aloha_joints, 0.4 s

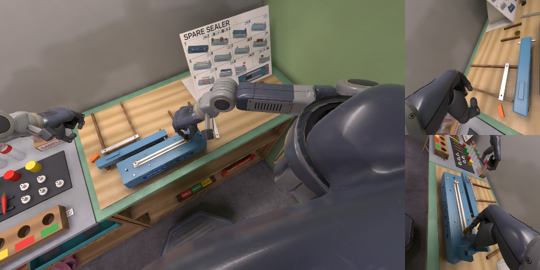R joints 70 67 -108 113 64 -47 -4, 404 -151 112, -1 -1 -100, 63 78 -2, 1, tips 15 35 124, 16 59 126, 7 43 74, -10 40 67, -21 39 60. L joints 46 71 -90 76 83 -50 -19, 583 170 136, 0 0 -100, -71 71 0, 8, tips 17 -30 106, 18 -63 107, 7 -43 74, -10 -40 66, -21 -39 59. Torso joints 618. Base. Head -30 60. Camera 91 -34 683, 43 -25 -87, -50 -87 0
[0.806, 1.245, -1.575, 1.324, 1.453, -0.867, -0.335, 0.09, 0.017, -0.030, 0.106, 0.018, -0.063, 0.107, 0.007, -0.043, 0.074, -0.010, -0.040, 0.066, -0.021, -0.039, 0.059, 1.225, 1.175, -1.894, 1.968, 1.117, -0.820, -0.071, 0.01, 0.015, 0.035, 0.124, 0.016, 0.059, 0.126, 0.007, 0.043, 0.074, -0.010, 0.040, 0.067, -0.021, 0.039, 0.060, 0.618, 0.000, 0.000, 0.000, -0.524, 1.046]

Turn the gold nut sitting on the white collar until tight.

[0.807, 1.245, -1.576, 1.325, 1.453, -0.867, -0.334, 0.09, 0.017, -0.030, 0.105, 0.018, -0.063, 0.107, 0.007, -0.043, 0.074, -0.010, -0.040, 0.066, -0.021, -0.039, 0.059, 1.056, 1.234, -1.789, 1.685, 1.770, -1.035, -1.075, 0.01, 0.015, 0.034, 0.124, 0.015, 0.059, 0.126, 0.007, 0.043, 0.073, -0.010, 0.040, 0.066, -0.021, 0.039, 0.060, 0.618, 0.000, 0.000, 0.000, -0.524, 1.046]
